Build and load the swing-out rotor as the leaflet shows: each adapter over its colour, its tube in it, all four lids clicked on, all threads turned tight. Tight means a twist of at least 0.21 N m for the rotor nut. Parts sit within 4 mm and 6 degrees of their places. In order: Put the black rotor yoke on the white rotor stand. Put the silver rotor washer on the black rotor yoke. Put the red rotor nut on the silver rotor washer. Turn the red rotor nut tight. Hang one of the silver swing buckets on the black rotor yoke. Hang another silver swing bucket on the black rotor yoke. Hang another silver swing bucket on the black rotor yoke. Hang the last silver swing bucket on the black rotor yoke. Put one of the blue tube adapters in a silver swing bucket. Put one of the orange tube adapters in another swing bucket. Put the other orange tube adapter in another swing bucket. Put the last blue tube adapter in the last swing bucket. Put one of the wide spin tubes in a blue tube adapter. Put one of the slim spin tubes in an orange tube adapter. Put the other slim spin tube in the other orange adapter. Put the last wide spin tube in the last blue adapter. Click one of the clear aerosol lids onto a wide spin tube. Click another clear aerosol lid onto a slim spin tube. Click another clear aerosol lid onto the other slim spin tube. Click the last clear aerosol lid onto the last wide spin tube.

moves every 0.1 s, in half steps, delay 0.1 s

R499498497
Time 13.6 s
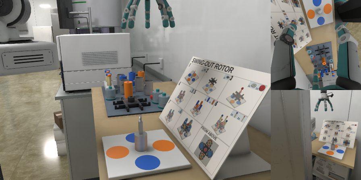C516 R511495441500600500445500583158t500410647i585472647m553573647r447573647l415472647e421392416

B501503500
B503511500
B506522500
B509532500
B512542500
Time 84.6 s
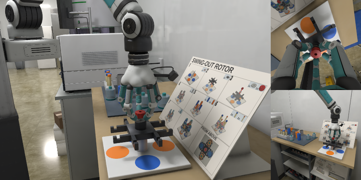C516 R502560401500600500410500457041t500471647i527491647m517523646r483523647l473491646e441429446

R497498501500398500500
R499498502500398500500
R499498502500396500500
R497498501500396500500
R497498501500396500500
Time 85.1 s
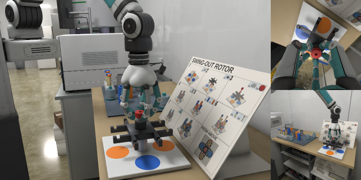C516 R502560401500600500486500401041t500471647i527491647m517523646r483523647l473491646e441429446

R497498501500398500500
R497498501500398500500
R500498500500396500500
R500498500500396500500
R497498501500398500500
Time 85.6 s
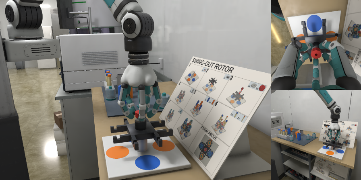C516 R502560401500600500581500441041t500471647i527491647m517523646r483523647l473491646e441429446

R497498501500398500500
R497498501500396500500
R497498501500396500500
R497498501500398500500
R499498502500398500500
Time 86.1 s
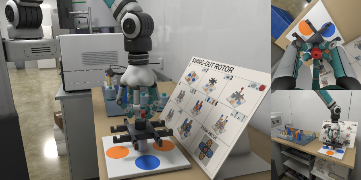C516 R502560401500600500597500525041t500471647i527491647m517523646r483523647l473491646e441429446

R499498502500396500500
R499498502500396500500
R497498501500396500500t500502500i498501500m499499500r501498500l502500500
R497498501500396500500t500505500i495502500m498496500r503496500l504501500
R497498501500398500500t500505500i495502500r503496500l504501500
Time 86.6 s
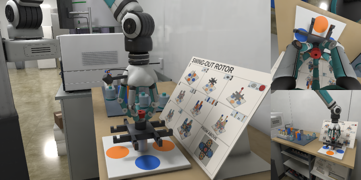C516 R502560401500600500532500595040t500472647i526491647m516523646r484522647l474492646e441429446

R497498501500398500500t500505500i495502500m497496500r503496500l504501500
R497498501500400500500t500505500i495502500m497496500r503496500l505501500
R497498501501416498500t500505500i495502500r503496500l504501500
R497498503501440498500t500501500i494502500m497496500r501500500l500501500
R497498503498480499500t500503498i495501497m497497498r504496497l504502498
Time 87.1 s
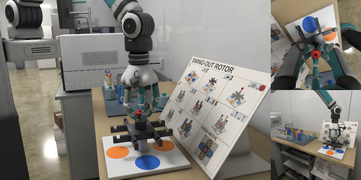C516 R502560400500600500448500585029t500478647i520494648m513518647r486518648l478492647e441429446

R497500503500520500500t500509495i488504493m493491494r509489493l512505494
R499500502500558500500t500515492i481506488m489485489r513483488l520507489
R499498502500588500500t500516492i480508488m488485489r513482488l521507488
R497496501500602500500t500515492i480508488
R497496501500604500500l520505488
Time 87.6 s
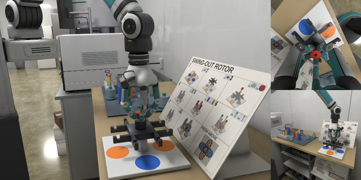C516 R502560401500600500489500599025t500479646i519493647m513516646r488517646l480494646e441429446

R497496501500604500500r511482488
R497496501500604500500
R497496501500604500500
R497496501500604500500
R497496501500604500500
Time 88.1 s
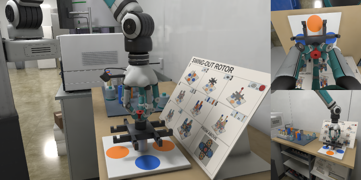C516 R502560401500600500577500564025t500480646i519493646m513516646r488517646l480494646e441429446

R497496501500604500500m487486489r511481488l520504488
R497496501500604500500
R496496500500604500500
R496496500500604500500
R496496500500604500500
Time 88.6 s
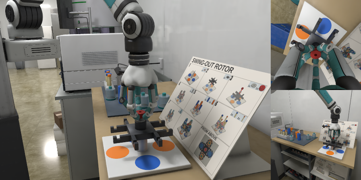C516 R502560401500600500592500461025t500480646i519494646m512516646r488517646l480493646e441429446

R496496500500604500500i480508487r511481488l520503489
R496496500500604500500
R496496500500604500500
R496496500500604500500
R496496500500604500500
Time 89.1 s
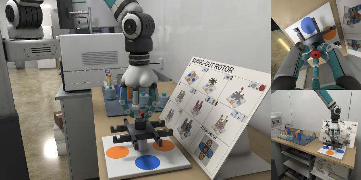C516 R502560401500600500518500402025t500480646i519494646m512516646r487517646l480493646e441429446

R496496500500604500500
R495496502500604500500
R495494502500604500500
R495494502500604500500
R495496502500604500500i480509487r510481488
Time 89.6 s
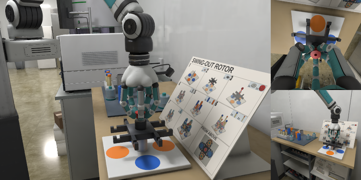C516 R502560400500600500435500424025t500480646i519494646m512516646r487517646l480493646e441429446

R495494502500602500500
R495494502500602500500
R495494502500604500500t500514493i481508488m488486490r510482489l519504490
R497494503500592500500t500507497i491504495m494493496r505491496l509502496
R497494503500570500500t500500499i500500501m501500500r501500500l500501500
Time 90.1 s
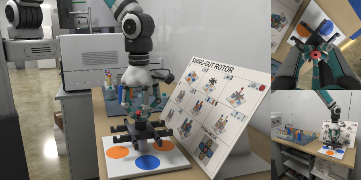C516 R502560400500600500402500518026t500479646i519494647m512516646r487517646l480492646e441429446

R497496503500542500500t500499500i501500500r500501500l500500499
R497496503500516500500m500501500l500500499
Rt500500499i500501498r499500499l500499499
R497498501500500500500t500500499i501501499m500502500r498501500l499499500
Rt500496499i505499499m503505500r497504500l495498500
R497498501500492500500t500494499i507498499r497505500l494499500
